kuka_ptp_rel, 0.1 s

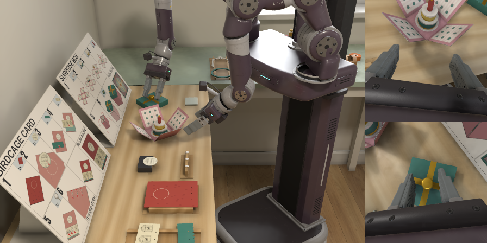R joints 47 45 29 107 99 40 -3, 384 -330 842, 52 37 -77, 58 -81 0, 43. L joints -23 24 59 106 155 55 -5, 363 -26 868, 45 -58 -68, -79 -62 0, 94. Torso joints 742. Base. Camera 947 994 1592, -40 -75 -52, -88 48 -3

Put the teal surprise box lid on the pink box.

R: PTP_REL {A1 0.00, A2 0.00, A3 -0.02, A4 0.01, A5 -0.04, A6 0.00, A7 0.07}
R: GRIP(0.0)
L: GRIP(94.0)
